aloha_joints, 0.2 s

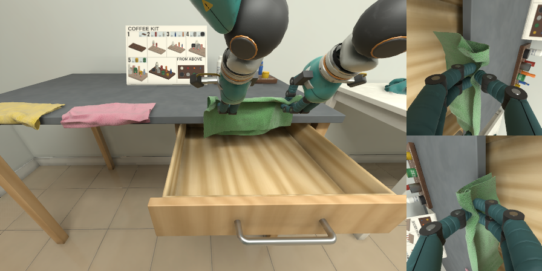R joints 69 62 -72 104 34 -57 -106, 610 -231 914, 73 2 -69, -69 -1 -73, 0, tips 0 -10 146, 12 6 148, -12 7 148. L joints 114 13 -119 80 -124 54 117, 600 -56 917, 74 2 -67, 67 1 74, 0, tips 0 8 147, 12 -5 148, -12 -7 148. Torso joints 484. Base. Head 0 32. Camera 198 0 1062, 85 0 -52, 0 -100 0
[1.995, 0.232, -2.085, 1.398, -2.157, 0.935, 2.035, 0.00, 0.000, 0.008, 0.147, 0.012, -0.005, 0.148, -0.012, -0.007, 0.148, 1.203, 1.082, -1.248, 1.810, 0.591, -0.993, -1.842, 0.00, 0.000, -0.010, 0.146, 0.012, 0.006, 0.148, -0.012, 0.007, 0.148, 0.484, 0.000, 0.000, 0.000, 0.002, 0.551]

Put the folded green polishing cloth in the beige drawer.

[1.955, 0.201, -2.112, 1.335, -2.168, 0.902, 2.034, 0.00, 0.000, -0.020, 0.130, 0.012, 0.017, 0.135, -0.012, 0.014, 0.136, 1.179, 1.046, -1.260, 1.752, 0.560, -0.958, -1.841, 0.00, 0.000, 0.017, 0.132, 0.012, -0.015, 0.137, -0.012, -0.016, 0.136, 0.483, 0.000, 0.000, 0.000, 0.002, 0.551]
